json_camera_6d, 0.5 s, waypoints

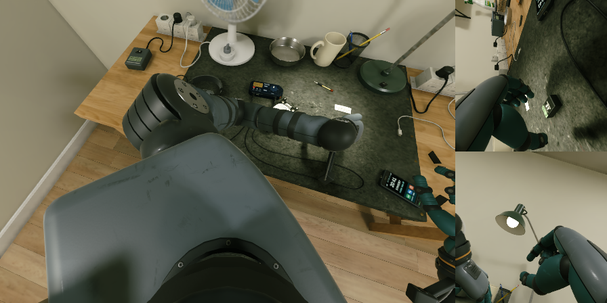R 389 49 288, -12 -82 56, 11 -58 -81, 10, tips 15 29 125, 15 64 125, 6 44 75, -10 40 66, -21 39 59. L 321 -66 484, 4 -28 96, -100 -5 2, 64, tips 15 -8 125, 21 -87 126, 4 -87 126, -12 -86 122, -28 -89 109. Camera 484, 0 -36 -93
{"right": {"position": [0.389, 0.049, 0.288], "rotation": [-0.987, 0.037, -0.157, 0.107, -0.576, -0.810], "gripper": 0.010, "thumb": [0.015, 0.029, 0.125], "index": [0.015, 0.064, 0.125], "middle": [0.006, 0.044, 0.075], "ring": [-0.010, 0.040, 0.066], "little": [-0.021, 0.039, 0.059]}, "left": {"position": [0.321, -0.066, 0.484], "rotation": [-0.040, 0.959, 0.281, -0.999, -0.048, 0.023], "gripper": 0.064, "thumb": [0.015, -0.008, 0.125], "index": [0.021, -0.087, 0.126], "middle": [0.004, -0.087, 0.126], "ring": [-0.012, -0.086, 0.122], "little": [-0.028, -0.089, 0.109]}}

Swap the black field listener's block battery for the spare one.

{"right": {"position": [0.388, 0.048, 0.288], "rotation": [-0.987, 0.037, -0.156, 0.106, -0.577, -0.810], "gripper": 0.010, "thumb": [0.015, 0.028, 0.124], "index": [0.015, 0.065, 0.125], "middle": [0.006, 0.044, 0.075], "ring": [-0.010, 0.040, 0.066], "little": [-0.021, 0.039, 0.060]}, "left": {"position": [0.256, -0.112, 0.472], "rotation": [-0.361, 0.932, 0.015, -0.927, -0.361, 0.101], "gripper": 0.082, "thumb": [0.015, 0.002, 0.125], "index": [0.021, -0.095, 0.126], "middle": [0.004, -0.095, 0.126], "ring": [-0.012, -0.096, 0.122], "little": [-0.028, -0.097, 0.106]}}
